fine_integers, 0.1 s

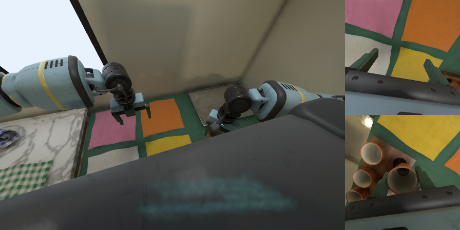R 271 -260 136, -13 15 -98, 77 63 0, 59. L 429 52 189, 0 0 -100, 0 -100 0, 110. Base. Camera 114 -21 609, 56 -17 -81, -29 -96 0
27097,-26033,13564,-12637,-26736,-1284,5939,42920,5161,18946,31414,13,-2,11000,0,0,0

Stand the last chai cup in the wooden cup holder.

25719,-26123,12664,-11806,-27089,-1200,5660,42917,5166,18954,31417,14,3,11000,-7,-1,0
